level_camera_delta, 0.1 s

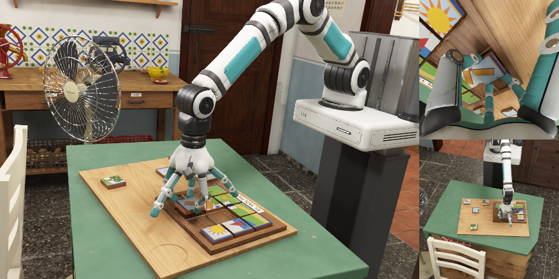R -14 449 843, 0 100 0, -55 0 83, 55, tips 0 -36 146, 112 -36 129, 21 29 147, -20 29 146, -112 -36 129. Base. Camera 500, 3 32 95, 100 -8 0

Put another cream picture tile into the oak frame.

R500507500500500500486t500514494i500500500m495490496r505491497l500500500
